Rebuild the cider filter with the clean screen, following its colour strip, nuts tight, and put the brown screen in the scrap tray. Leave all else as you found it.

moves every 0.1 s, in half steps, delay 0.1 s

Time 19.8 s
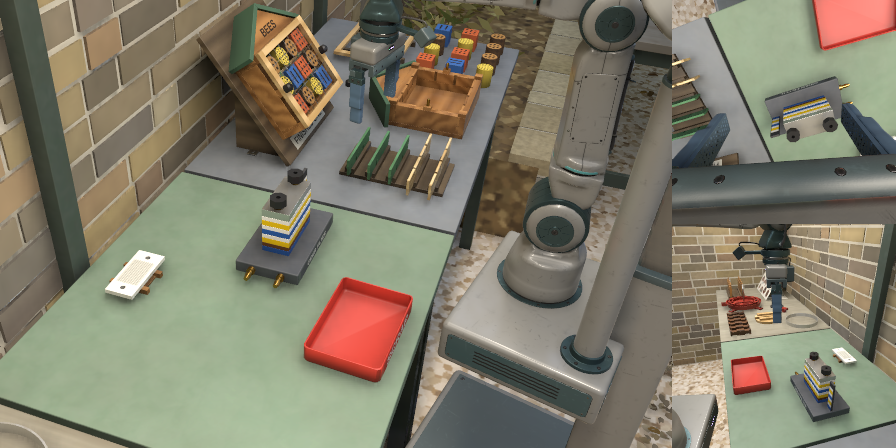C536 R522649541500600500448499415110e608596525

hold
R500496500
R500486500e500486500
R500472500e500472500
R500460500e500458500
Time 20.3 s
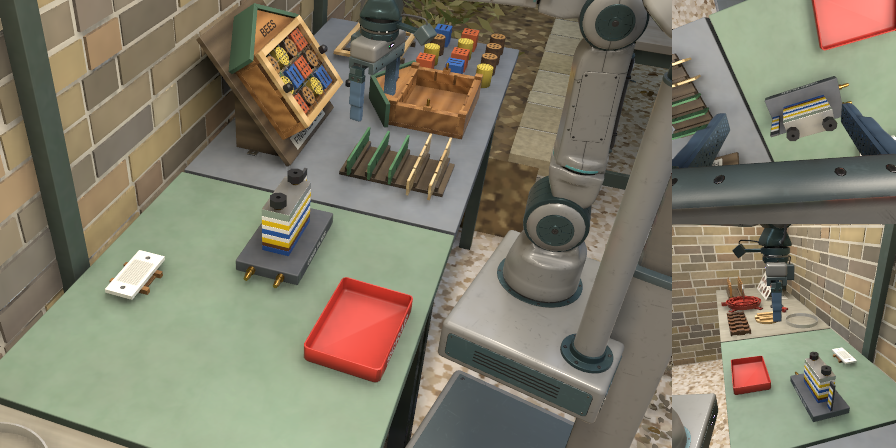C536 R522647541500600500448499415110e608596525

R500450500e500456500
R500446500e500454500
R500446502e500454500
R500452502e500454500
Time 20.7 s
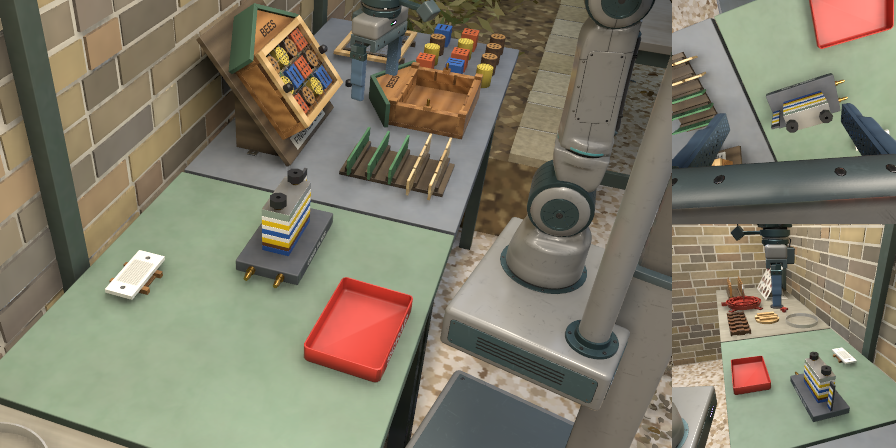C536 R522637541500600500448499415110e608587525

R500456500e500454500
R500456500e500454500
R500456500e500454500
R500454500e500454500
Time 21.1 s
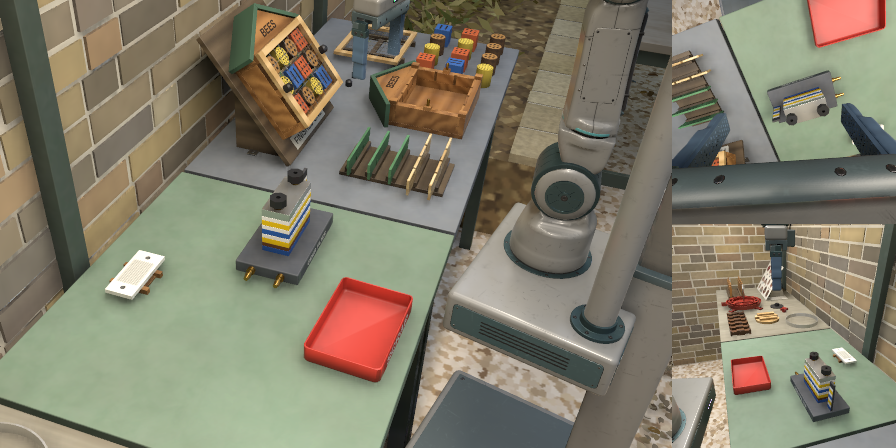C536 R522628541500600500448499415110e608578525

R500454500e500454500
R500454500e500454500
R500456500e500454500
R500456500e500454500
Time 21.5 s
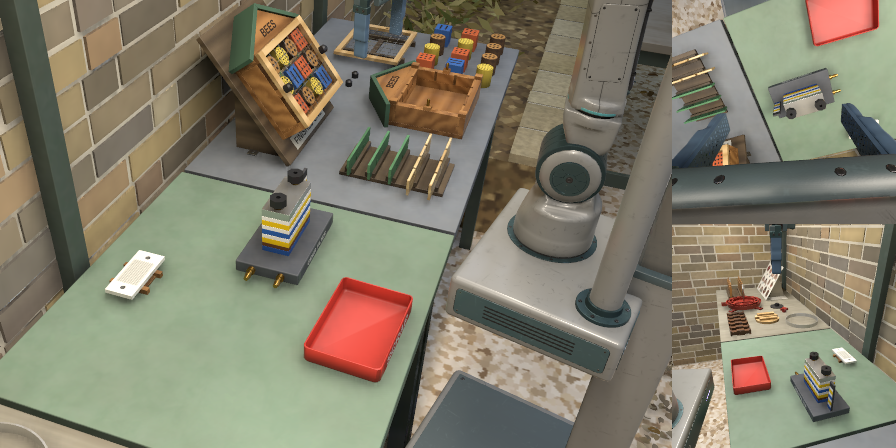C536 R522618541500600500448499415110e608566525

R500462500e500454500
R500472500e502460500
hold
hold
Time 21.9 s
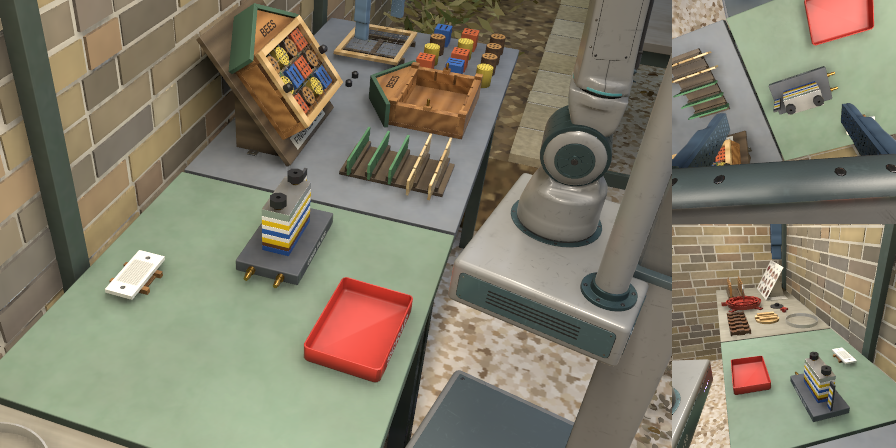C536 R522612541500600500448499415110e608559525

hold
hold
hold
R493516506500518500460
R482538510500538500460
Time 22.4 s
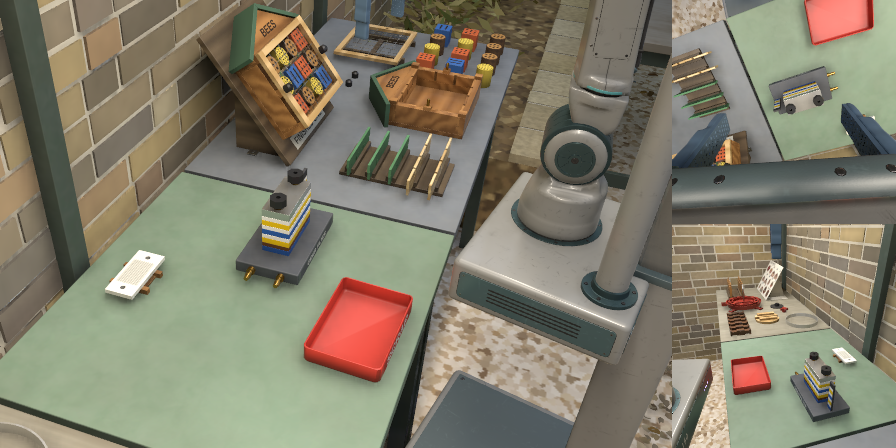C536 R522612541500600500448499415110e608559525

R469566517500562500460
R460584521500582500476
R452600525500598500500
R448608526500606500500
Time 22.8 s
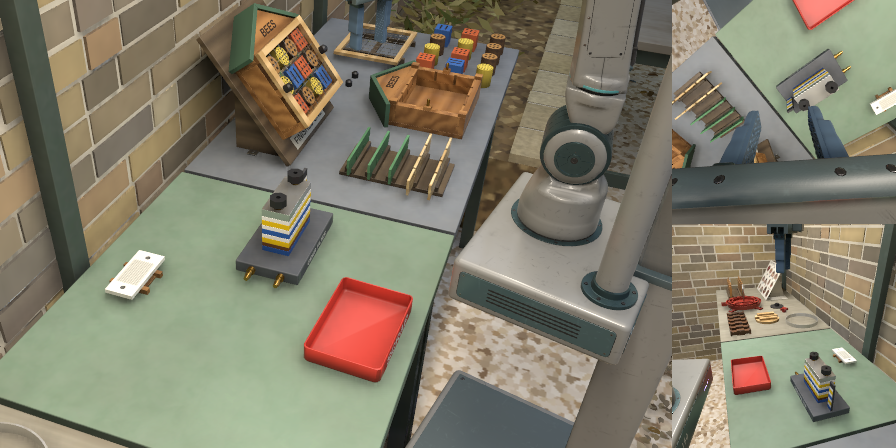C536 R516623544500600500419500441046e603559527

R447612528500610502500
R449610527502612502500
R449610527502612502500
R446610526500612500500
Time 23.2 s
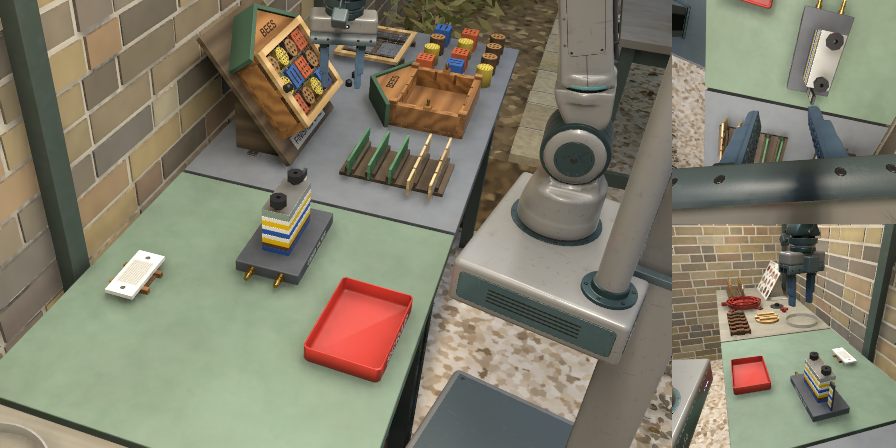C536 R506646549500600500401500512046e589562532

R446612526500612502500
R447610528500610502500
R450602525500602502500
R456592522500592502500
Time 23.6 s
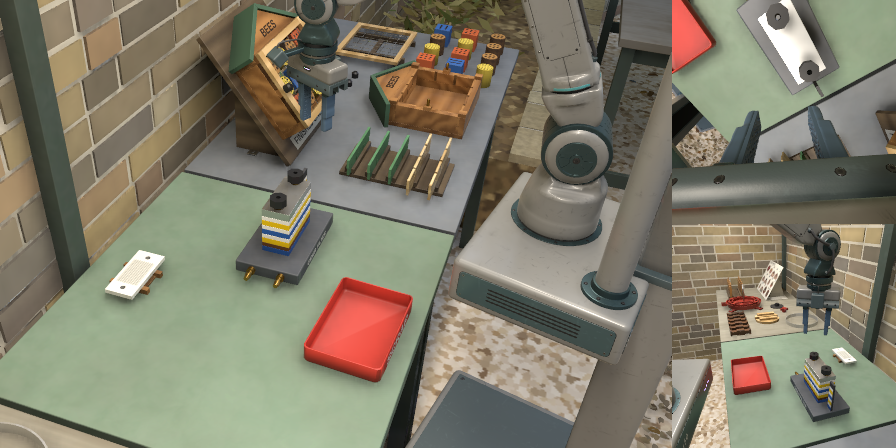C536 R494671555501600500444500583046e566570536

R465580518500576502500
R474566514500556502500
R483552508500532500500
R493540504500514500500
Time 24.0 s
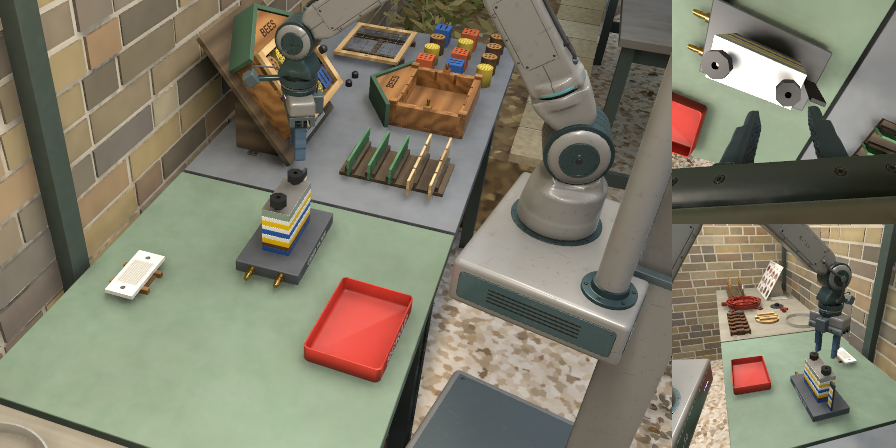C536 R487686559500600500489500599046e555577537

R500524500
hold
hold
hold
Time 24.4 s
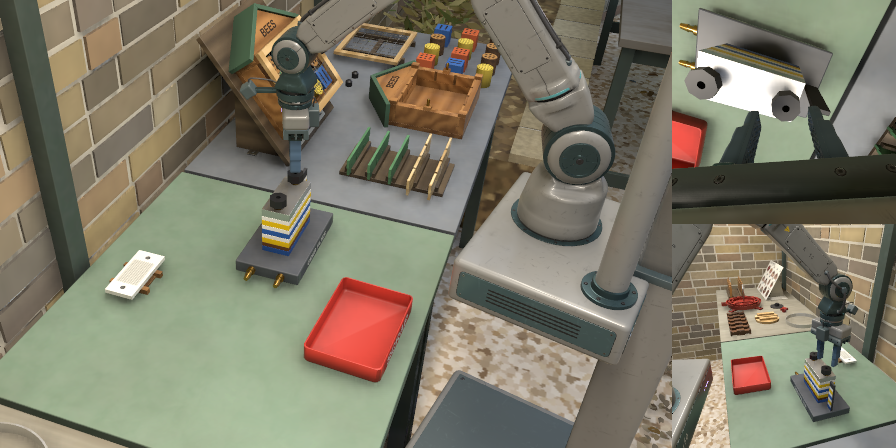C536 R487691559500600500492500600046e553578537

R500500500
R500508502
R501520504
R503532505
R503540503
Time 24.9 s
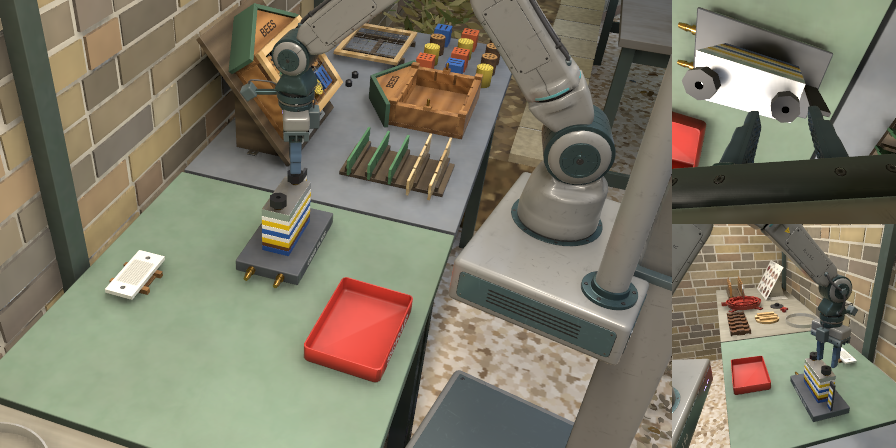C536 R487692559500600500492500600046e553579537

R502536502
R500530500
R500518500
hold
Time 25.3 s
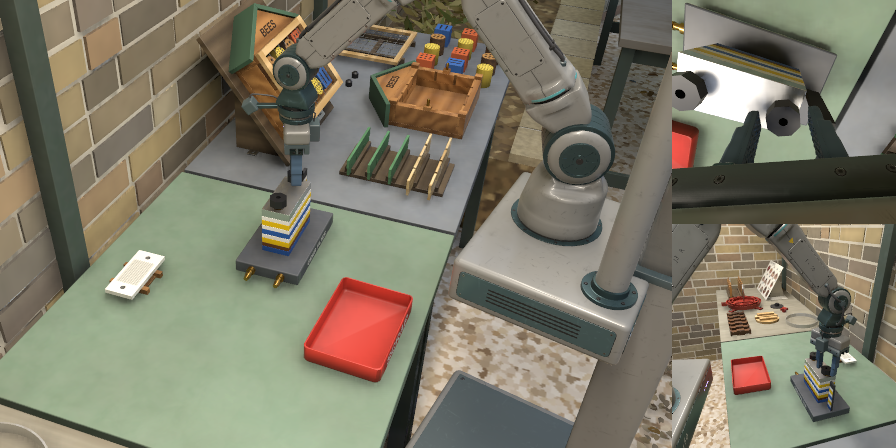C536 R487700559500600500492500600046e549582538

R500500500500496500460
R500500500500490500460
R500500500500464500460
R498500500500424502490
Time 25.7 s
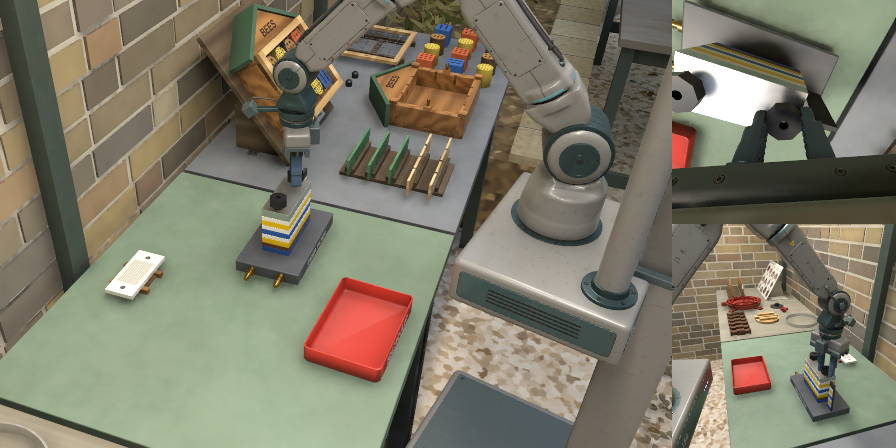C536 R487700559500600500489500599031e549582538

R498500500500392502490
R498500500500380502490
R498500500498380500500e512500545
R498498500498380500500
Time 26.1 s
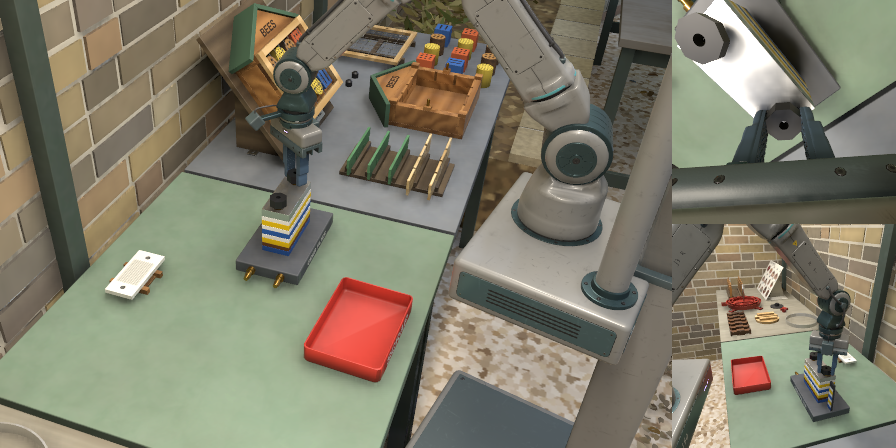C536 R487701559500600500432500573031e550582544

R500498500498378500500
R500498500498378500500
R500498500498380500500
R500498500498380500500e512510546
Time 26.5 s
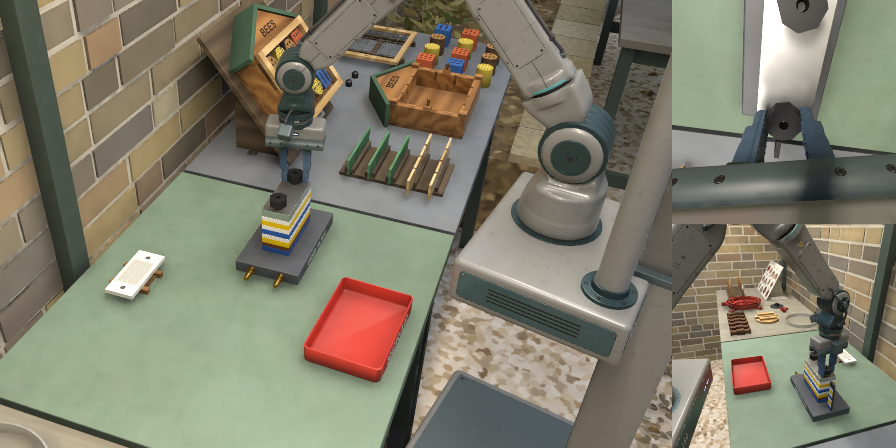C536 R487701559500600501401500488031e553583553

R500498500498378500500
R500498500498378500500
R500498500498380500500
R500498500500380500500
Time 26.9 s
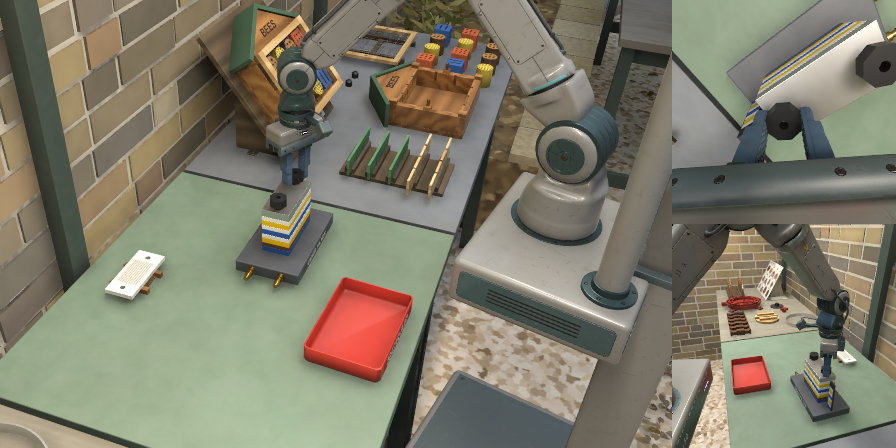C536 R487701559500600501442500418031e555585562

R500498500500378498500e511520549
R500498500500378498500
R500496502500380498500
R500496502500380498500
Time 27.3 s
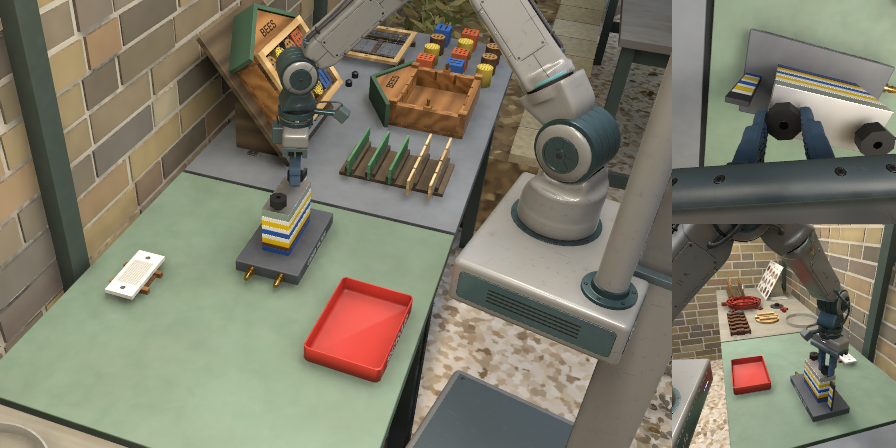C536 R487701559500600500522500403031e557589571

R500496502500380500500
R500496502500378500500e508528545
R498496502500378500500
R498496502502380500500
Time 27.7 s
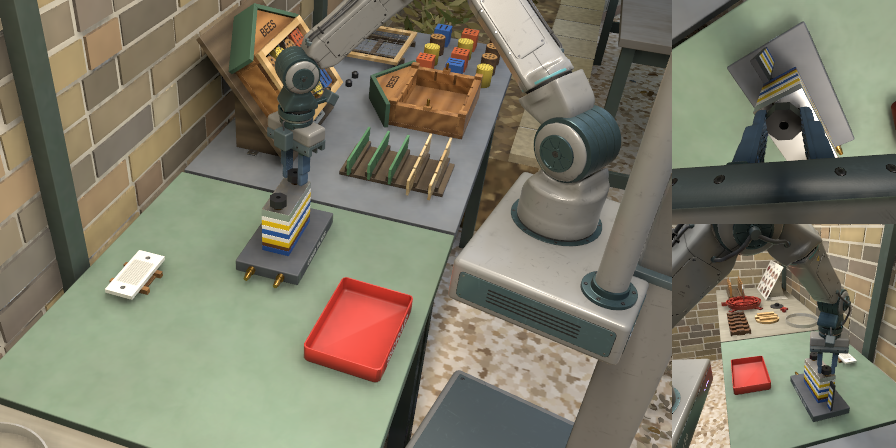C536 R487701559500600500587500451031e559594579

R498496502502380500500
R498496502502380500500e506534540
R498496502502378500500
R497496503502378500500
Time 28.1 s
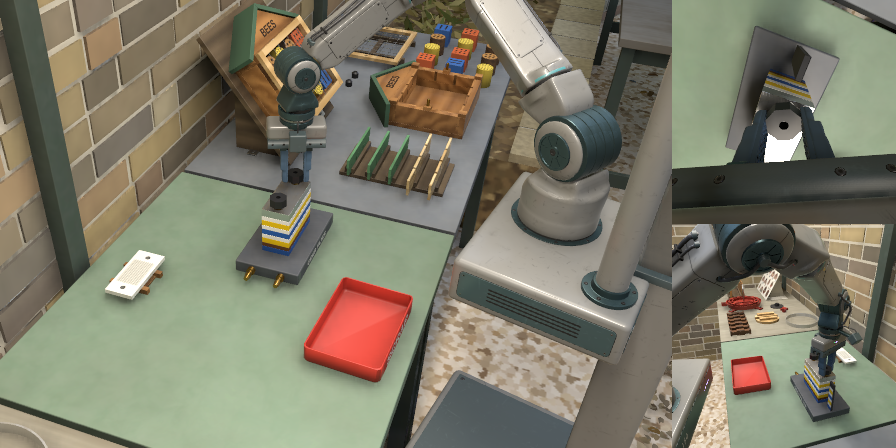C536 R488701559500600499595500532031e560601587

R497494503502378502500
R497494503502380502500e505538532
R497494503502380502500
R497494503502380502500
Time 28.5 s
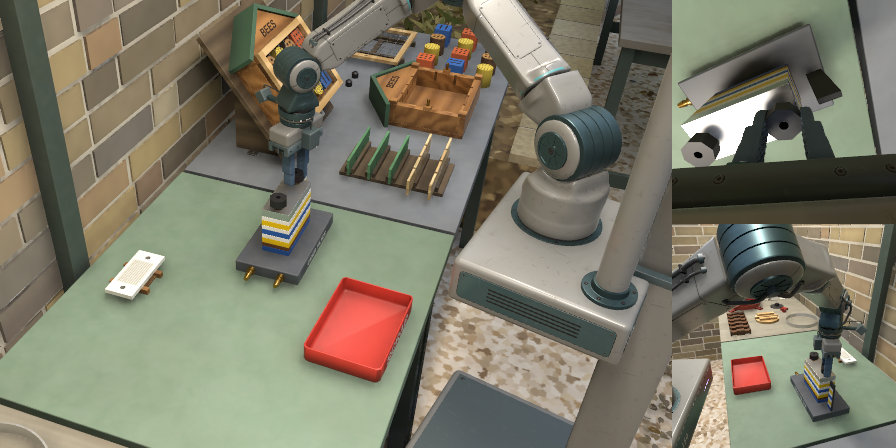C536 R488701559501600499549500587031e561606592

R497494503502404502500
R497494503502448502500
hold
hold
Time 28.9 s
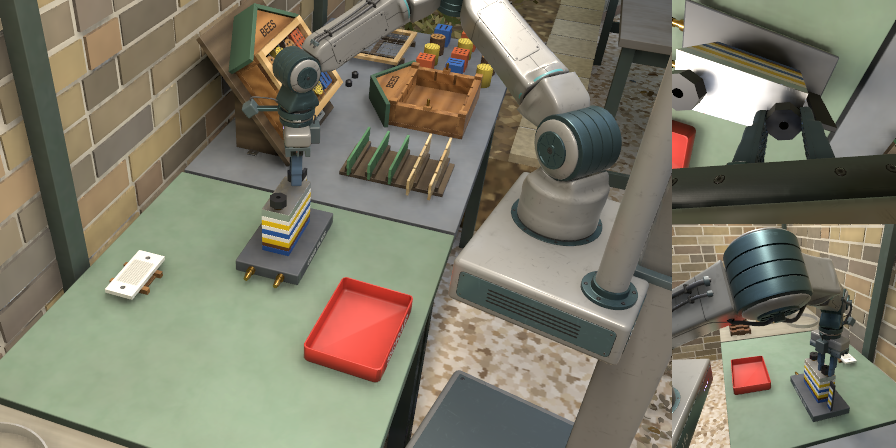C536 R488701559501600499487501599031e561612596

hold
R497494503500506502513
R497494503500520502500
R498498500500558502500e499482488
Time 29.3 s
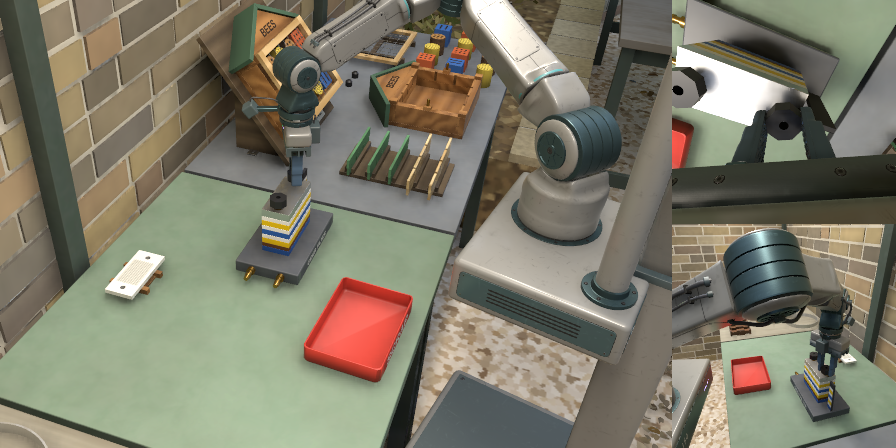C536 R487700559501600499487501599044e561611596

R500502498502598500500
R502502498500622500500e494466473
R502500500500626500500
R502500500500626500500
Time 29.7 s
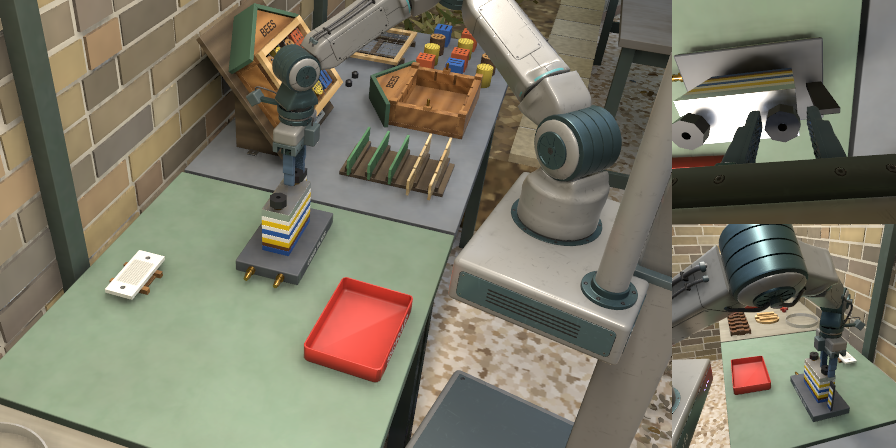C536 R487700560500600500543500590044e561606592

R500500500500628500500
R500500498500628500500e494466464
R502500500498626500500
R502500500498626500500
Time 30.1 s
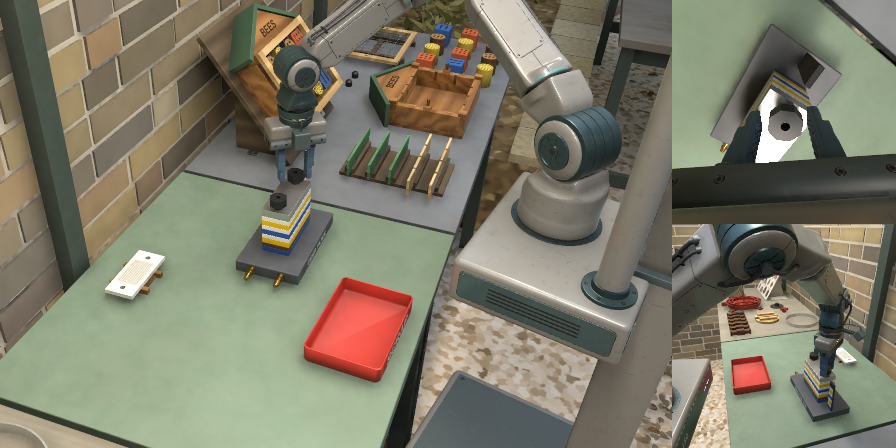C536 R487700559500600500599500513044e560597584

R500500500500626500500
R500500498500626498500
R500500500500626500500e492476461
R500500500500626500500
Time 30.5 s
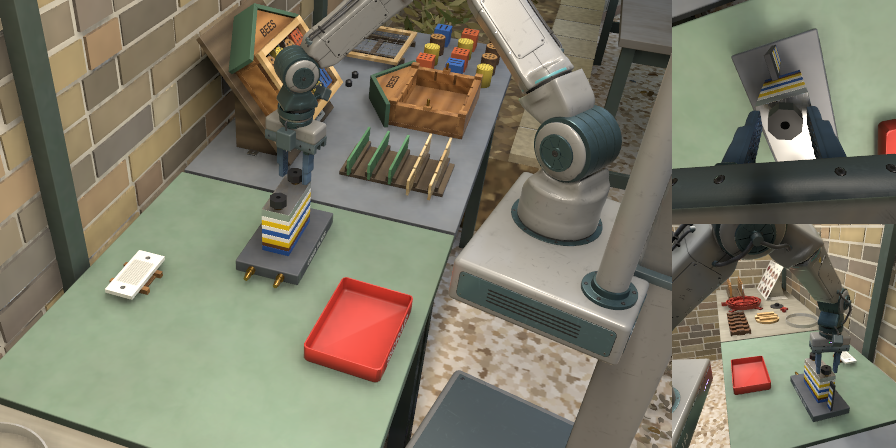C536 R487700559500600500581500441044e558592576

R502500500500626500500
R500500500500628500500
R500500500500628500500
R500500500500626500500
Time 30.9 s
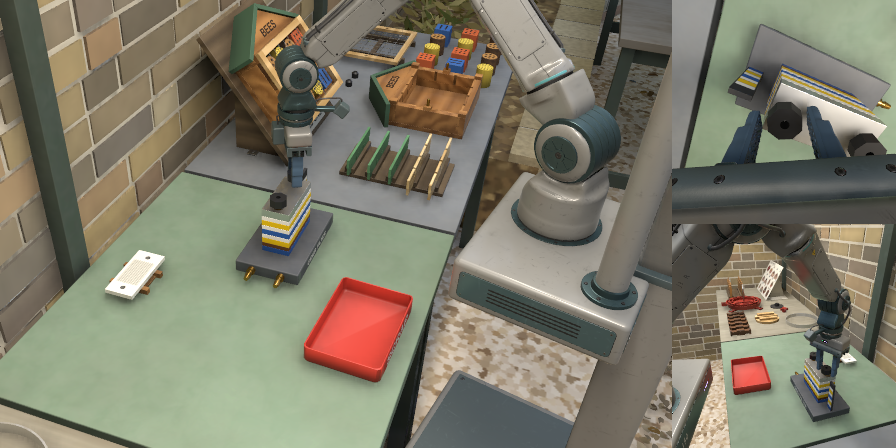C536 R487700559500600500506500400044e556587568

R500500500500626500500e492486463
R500500500500626500500
R502500500500626500500
R502500500500626500500
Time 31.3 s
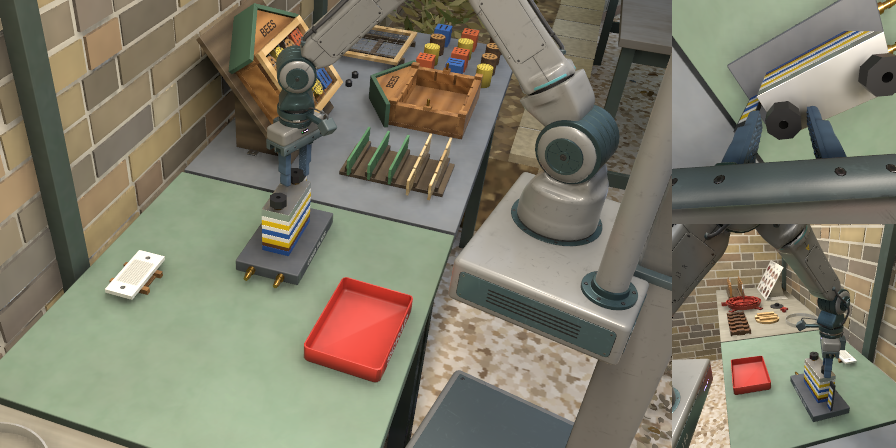C536 R487700560500600500427500432044e554584560

R500500500500626500500
R500500502500626500500
R500500500500626500500
R502500498500626500500e492496465
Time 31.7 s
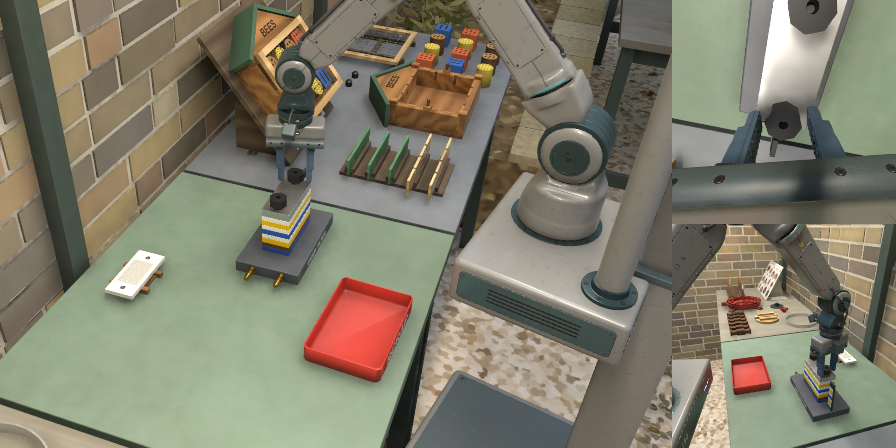C536 R487700560500600500403500523044e552582548

R500500500500626500500
R500500502500626500500
R500500500500626500500
R502500498502626500500
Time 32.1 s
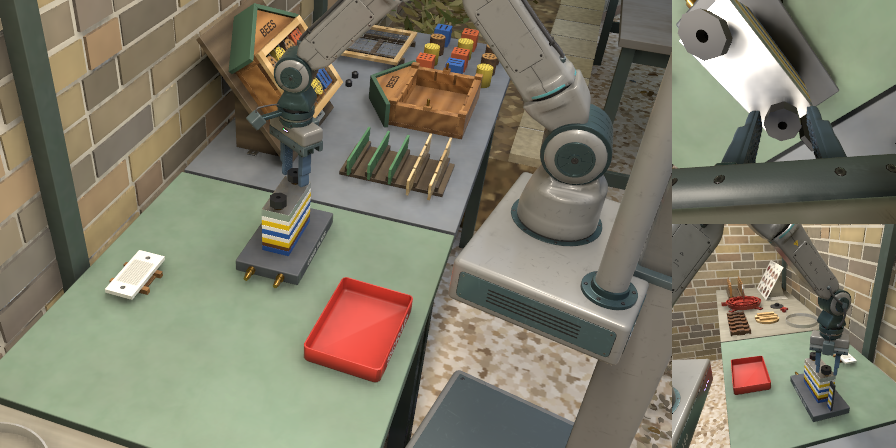C536 R487700560500600500455500589044e550582541

R502502500502624498500e479506431
R502502500500606498500e475512422
R500502500500584500500e474516418
R502502502502572500500e471530402
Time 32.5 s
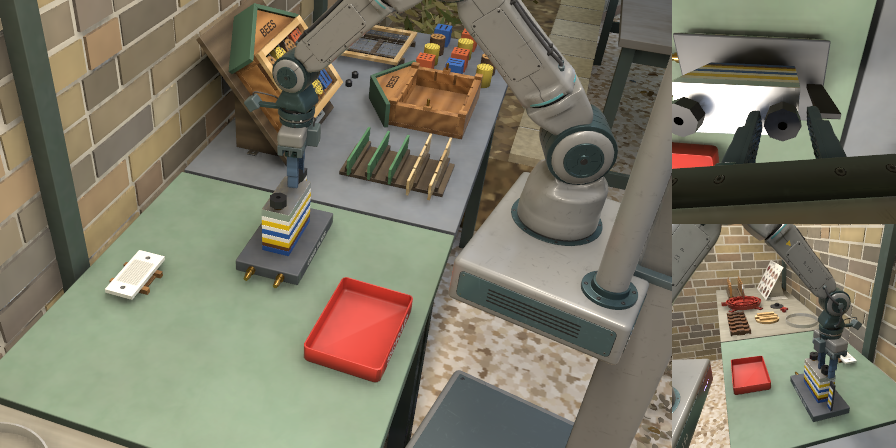C536 R487700559500600499532500595044e545584527

R502500502502558500500e468538400
R498498500500532500500
R498498502
R501500506500500500500
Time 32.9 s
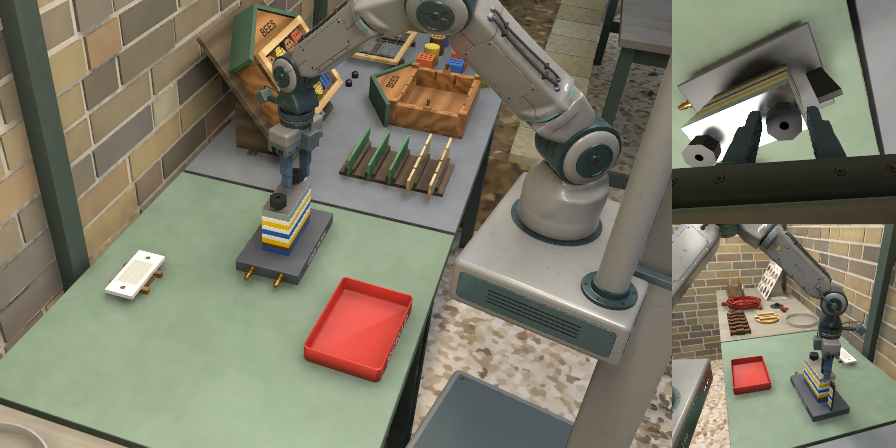C536 R487700559500600500561500579044e542588514

hold
R500500498500498500460
R500500502500494500460e498504492
R500500502500484500469e497506486
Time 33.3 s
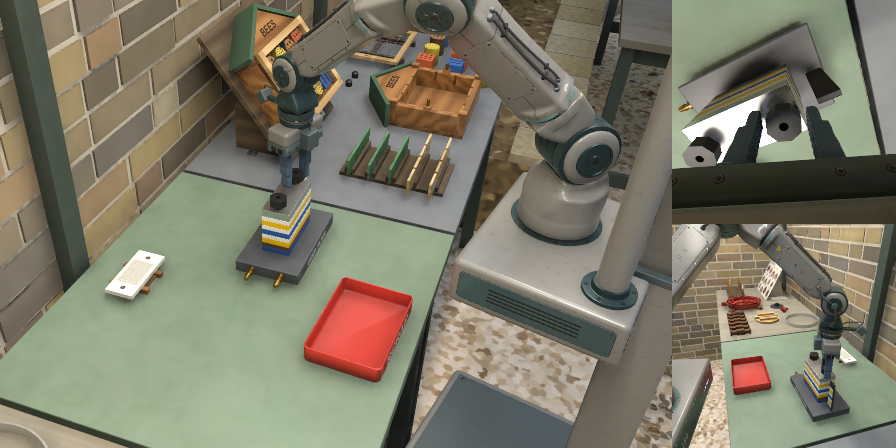C536 R487700559500600500560500580031e542588514

R500498502500448500500
R500498502500406500500e507490521
R500498502500380500500
R500498502498374500500
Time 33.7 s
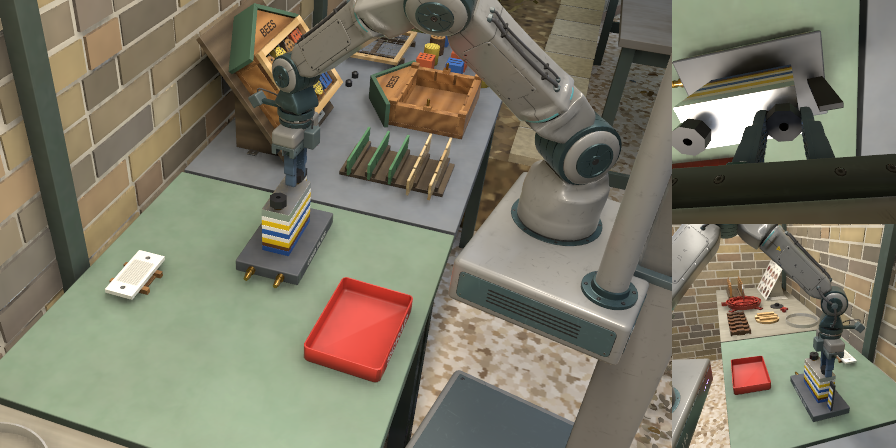C536 R487700559500600500530500595031e542588515

R500498502498372500500
R500498500498372500500
R502498500498374500500
R502498500498374500500
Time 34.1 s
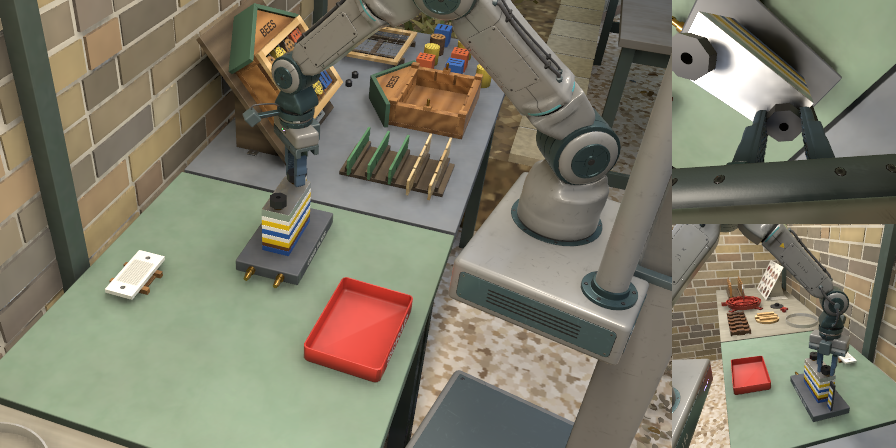C536 R487700559500600501437500578031e545584525

R502498500498374500500
R502498500498372500500
R502498500498372500500
R502496500498374498500
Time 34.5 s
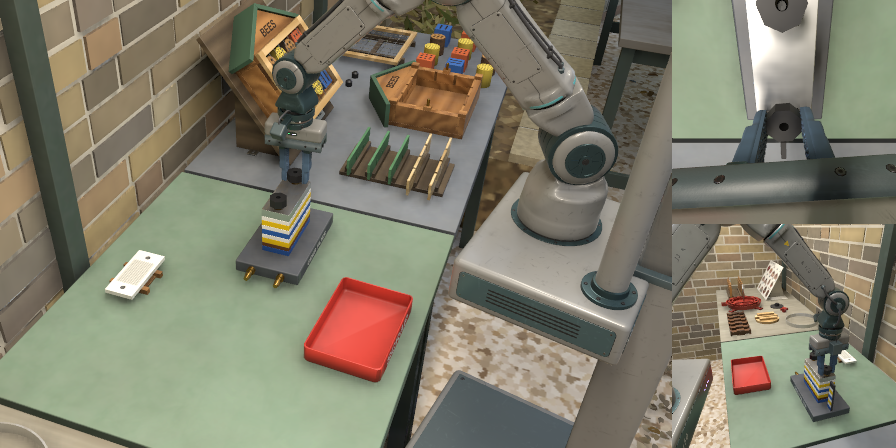C536 R487700559500600501401500513031e547583531

R502496500498374498500
R502496500498374498500
R502496500498374498500
R502496500498374498500
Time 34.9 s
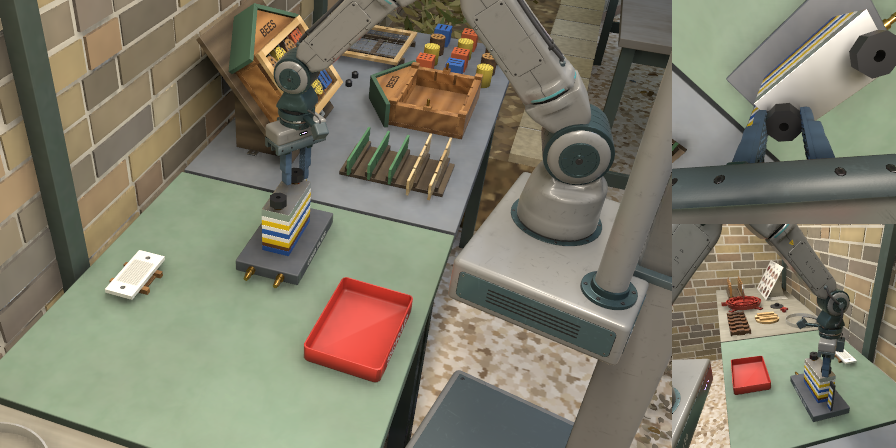C536 R487700559499600501435500424031e550582541

R502496500500372498500
R504496499500372498500
R504496499500374498500
R504496499500374498500
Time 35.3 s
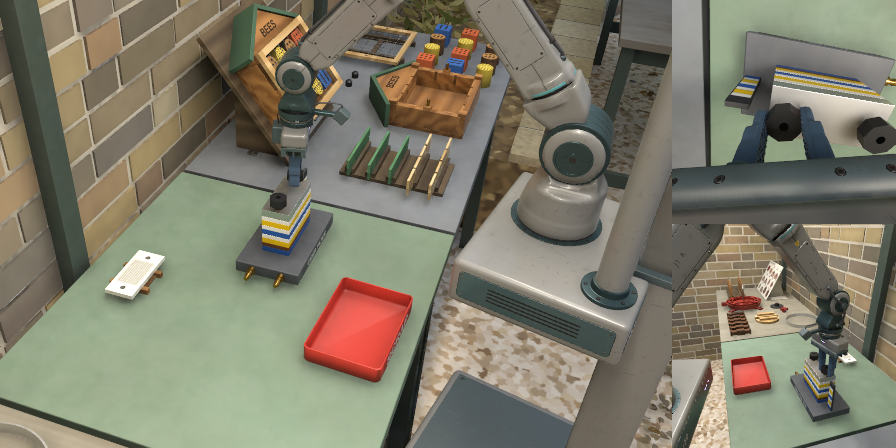C536 R487700559499600500506500400031e552582547

R504496499500374498500
R504496499502374498500
R502494502502374500500
R502494502502372500500
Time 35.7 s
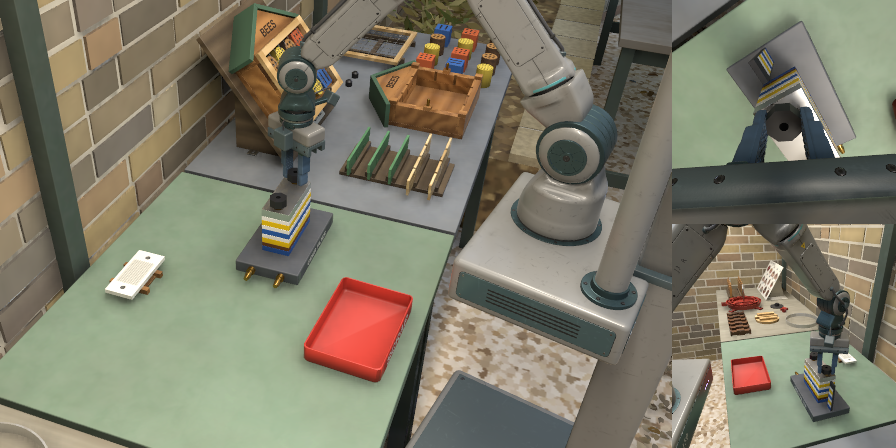C536 R487701559499600500580500440031e554583556

R502494502502372500500
R502494502502374500500
R502494500502374500500
R502494500502374500500
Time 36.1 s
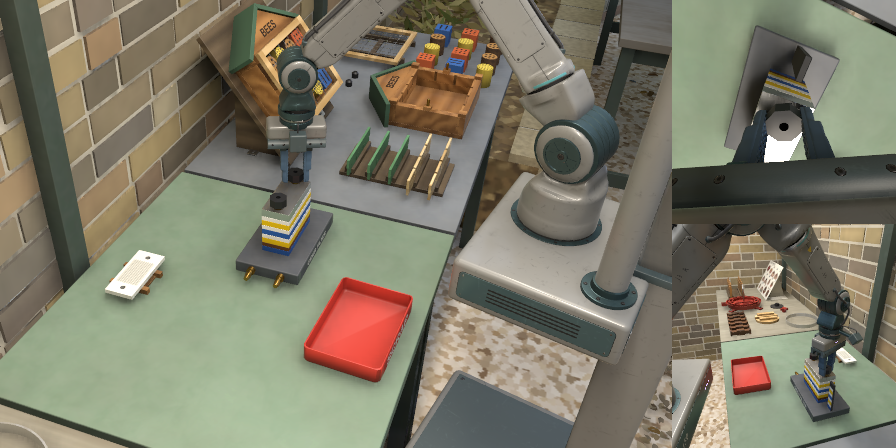C536 R487701559500600500597500524031e556586564

R502494500502372500500
R502494500500372502500e513524550
R502494500500374502500
R502492500500380502500
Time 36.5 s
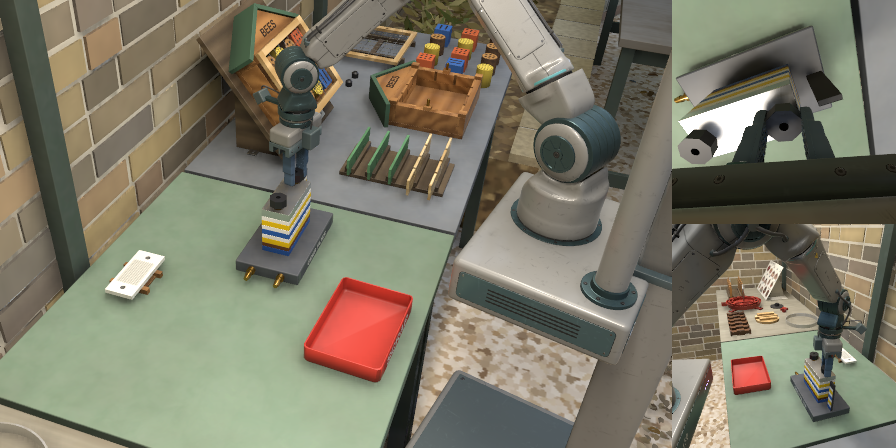C536 R488701559501600500544500590031e558590574

R502492500500418502500
R502492500500462502500
hold
hold
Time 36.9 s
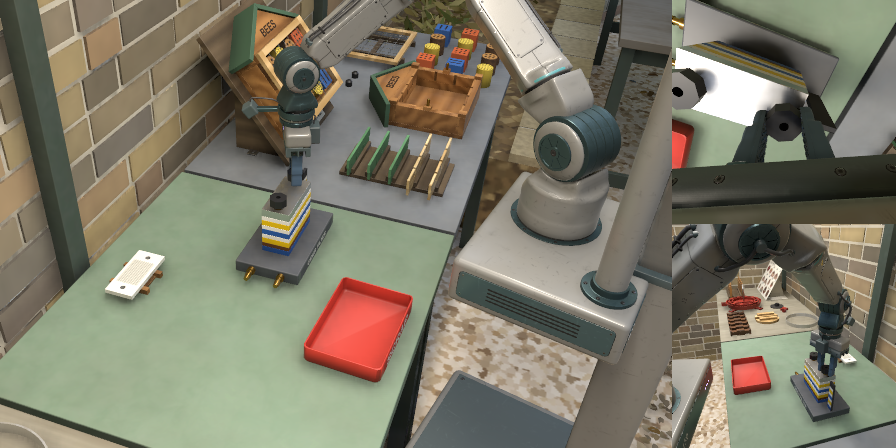C536 R488701559501600500487500599031e559594580

R502494500500508502513
R502494500500520502500
R502496500500558500500
R500502500500598500500
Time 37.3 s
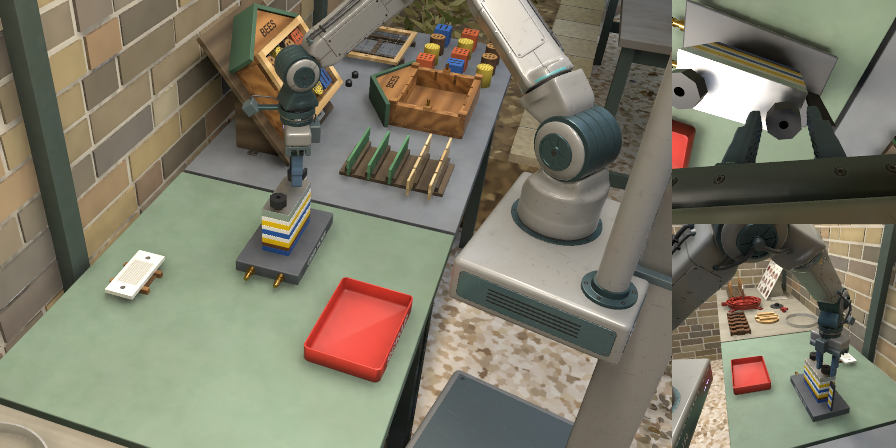C536 R488700559500600500491500600044e559593579

R500502500500622500500
R502500500500626500500
R500500500500628500500
R498500500500628500500
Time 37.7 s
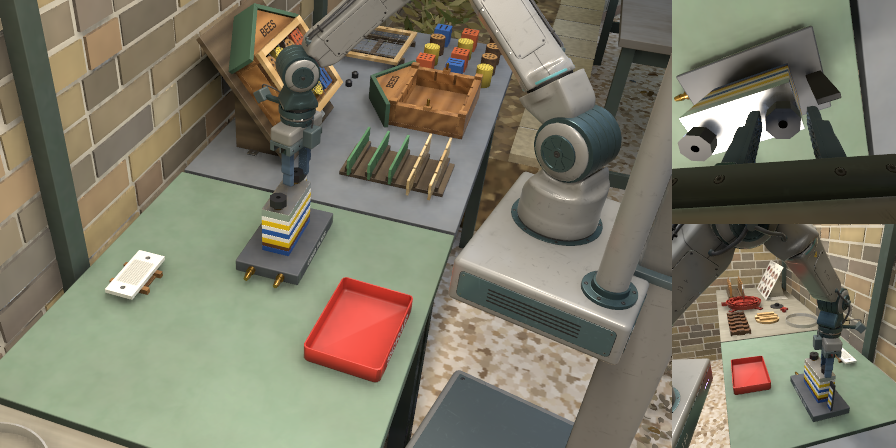C536 R488700559500600500562500579044e558589572

R500500500500626500500
R502500500500626500500
R500500500500626500500
R500500500500626500500
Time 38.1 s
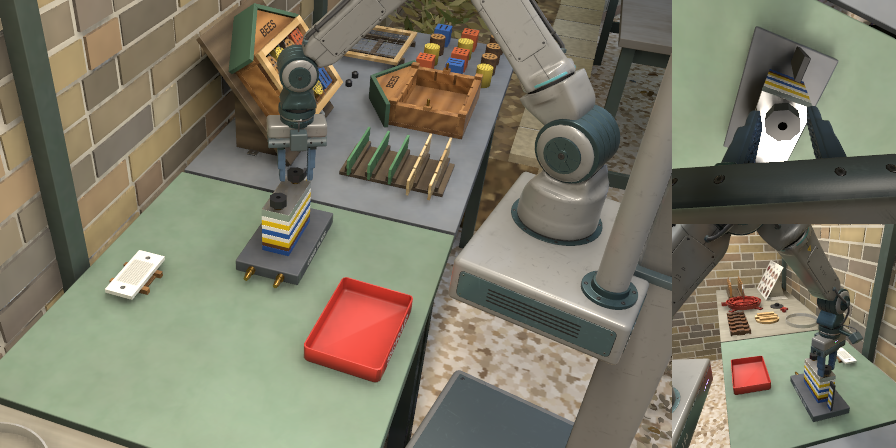C536 R488700559500600500600500503044e556585563

R500500500500626500500
R502500500500626498500
R500500500500626498500
R498498500500626500500
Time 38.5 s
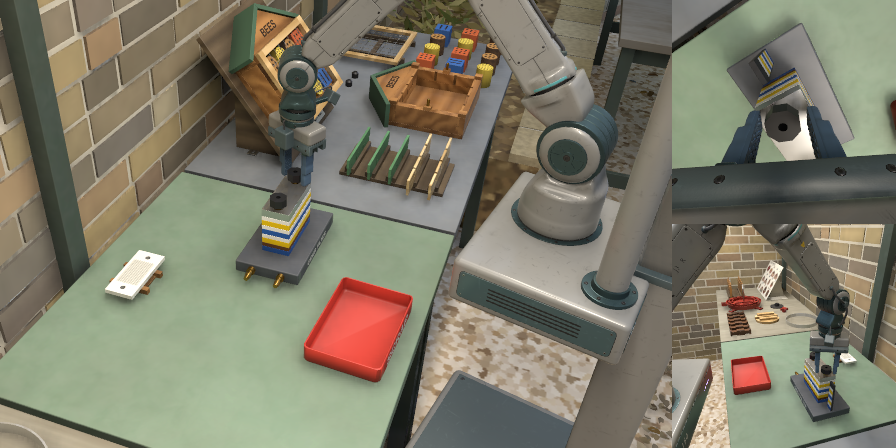C536 R488700559500600500557500418044e553582552

R500500500500626500500
R502500500500626500500
R500500500500628498500
R500500500500626498500
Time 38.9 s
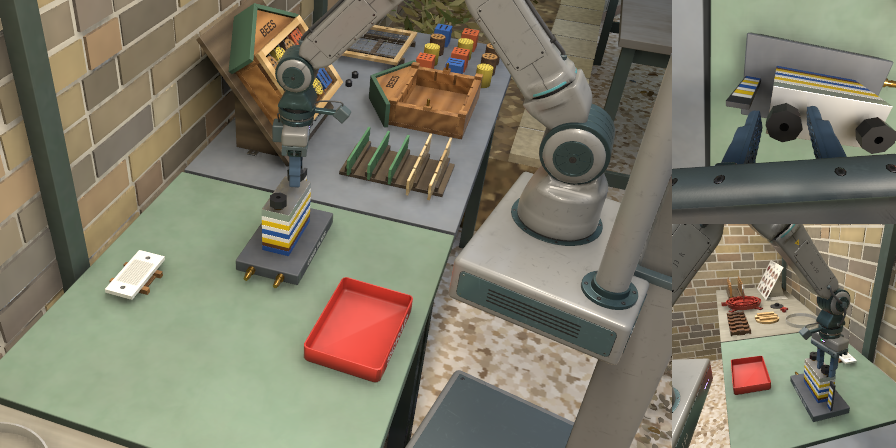C536 R488700559500600500474500403044e551581544

R500500500500626500500
R500500502502626500500
R500500500502626500500
R500502500500626500500
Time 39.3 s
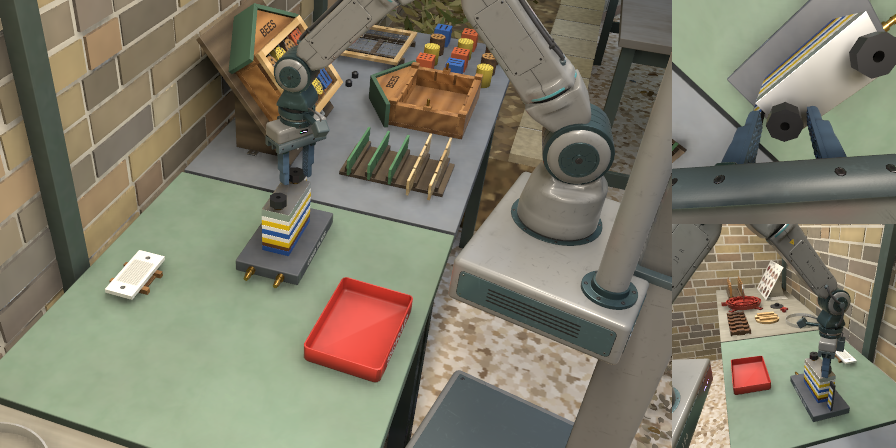C536 R487700559500600500414500449044e549582538

R500502500500626500500
R500500502500626500500
R500500500500626500500
R500500500500628500500
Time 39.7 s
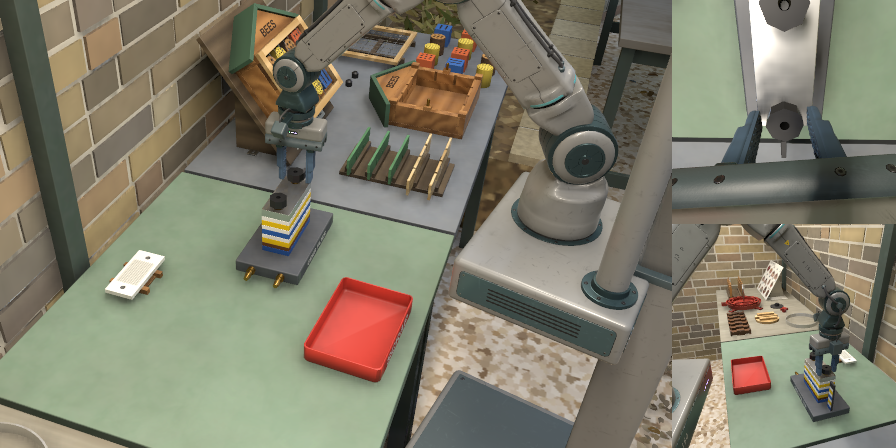C536 R487700560500600500410500543044e546583528

R502500500500628498500
R500500500502626498500
R500500500502626500500
R500500500502626500500
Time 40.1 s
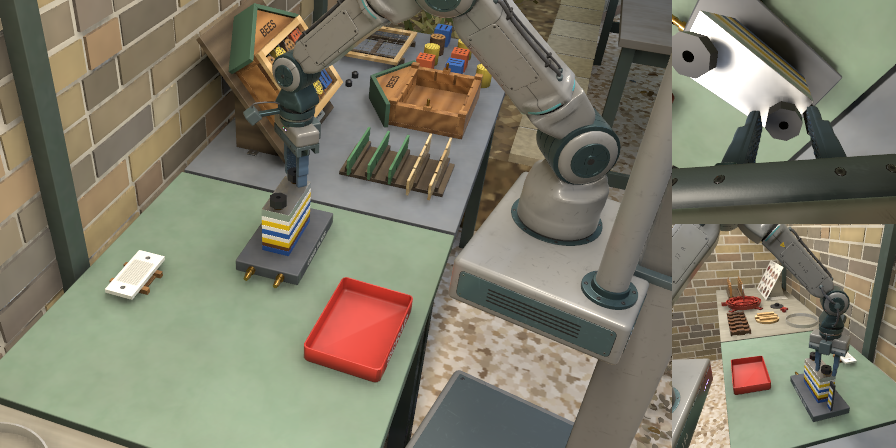C536 R487700559500600500476500597044e543586519

R500502502500626500500
R500502502500618500500e480532443
R500500500500578500500
hold
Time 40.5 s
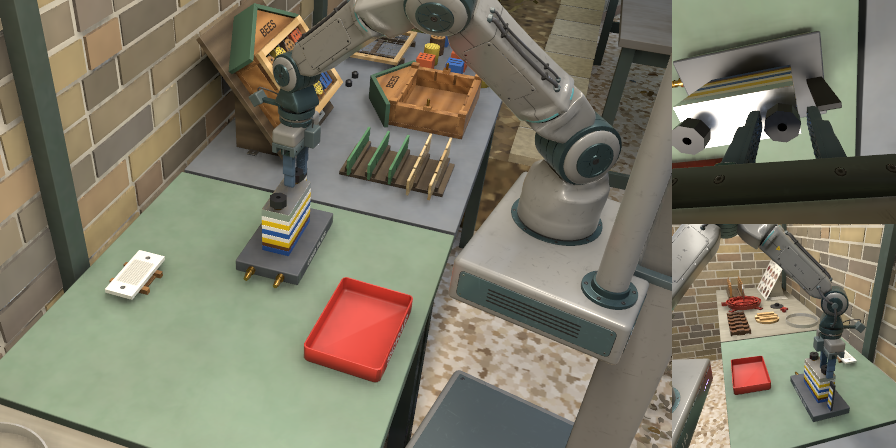C536 R487700560500600500549500587044e541590512

R500500502500506500500
hold
R500500500
R500500498500496500460
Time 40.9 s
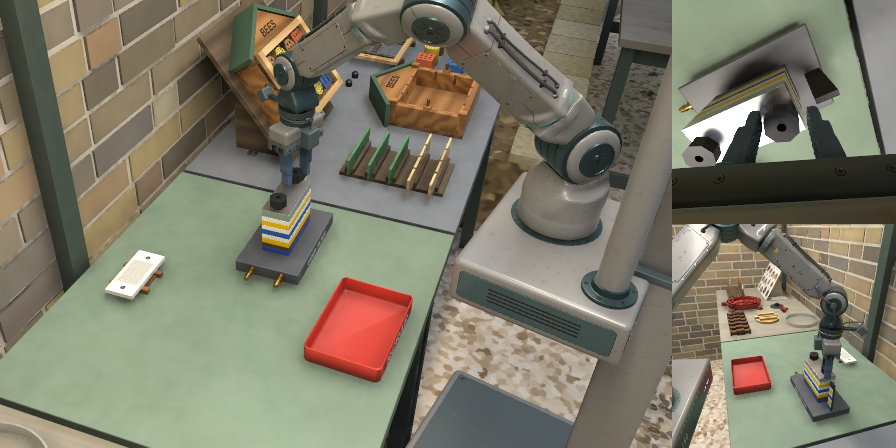C536 R487700560500600500561500579044e540591509

R500500500500490500460
R500500500500462500460
R502500502500420500490
R502498502500388500490
